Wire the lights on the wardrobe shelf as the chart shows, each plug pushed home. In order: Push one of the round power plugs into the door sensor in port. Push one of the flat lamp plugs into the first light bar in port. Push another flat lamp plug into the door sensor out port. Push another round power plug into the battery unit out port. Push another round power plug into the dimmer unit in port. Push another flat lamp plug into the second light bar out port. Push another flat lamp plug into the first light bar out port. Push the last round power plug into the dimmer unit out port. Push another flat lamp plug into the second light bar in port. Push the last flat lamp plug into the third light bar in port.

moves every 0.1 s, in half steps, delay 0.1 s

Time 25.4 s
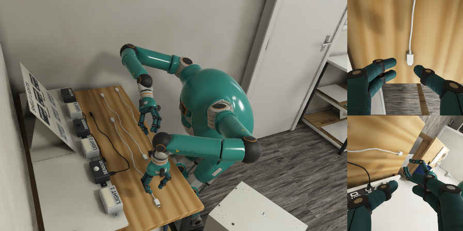C536 R500698497518556419572437472023t500479645i512520647m488520647e462663614 L512727442500600500591500542029t500523645i512477646m488477647e586662437

L512540493
L502524499500500500500
hold
L500500500
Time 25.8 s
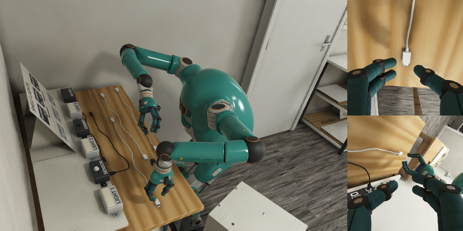C536 R499698497518556419572437472023t500479645i512520647m488520647e462663614 L515734440500600500589500546029t500523645i512478646m488477647e589662438

hold
L500502500
L500518504500502500500
L499534509500504500500
L497540510
L498540507500502500500
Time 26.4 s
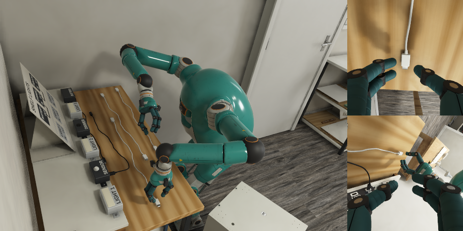C536 R499698497518556419572437472023t500479645i512520647m488520647e462663614 L515737441500600500589500545029t500523645i512478646m488477647e589662438

L500534504
L500522500
L500510500
hold
